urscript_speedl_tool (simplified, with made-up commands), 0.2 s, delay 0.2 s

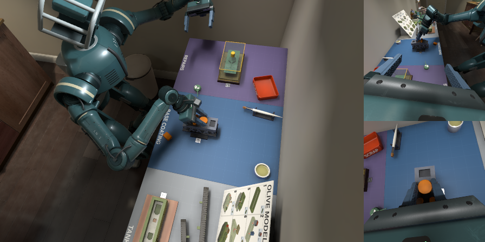R 3 939 539, 61 79 -8, -14 0 -99, 35. L -1 801 945, -13 34 -93, -92 32 24, 110. Base. Camera 1849, -8 87 49, 100 9 0

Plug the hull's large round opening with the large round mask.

right: speedl(in_tool([-0.014, -0.004, 0.020, -0.06, -0.02, 0.09]), a=5)
right: rq_move(183)
left: speedl(in_tool([0.000, 0.000, 0.000, 0.00, 0.00, 0.00]), a=5)
left: rq_move(0)
set_base([0.000, 0.000, 0.00])
